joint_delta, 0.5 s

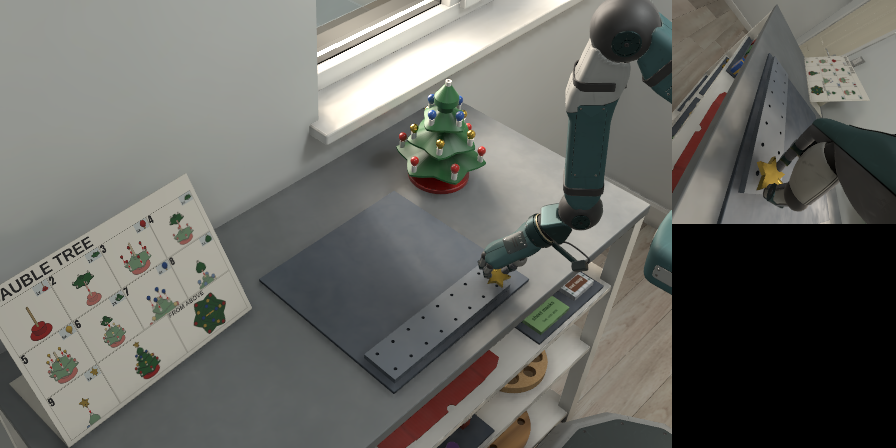R joints -33 48 140 -49 -33, 394 212 52, 31 -19 -93, 52 85 0, 14, tips 14 20 124, 16 55 126, 7 44 66. Torso joints 785. Camera -146 1190 1195, 52 -52 -68, -71 -71 0

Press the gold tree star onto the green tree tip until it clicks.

R506448527486628486t501508499i502492497m500501497
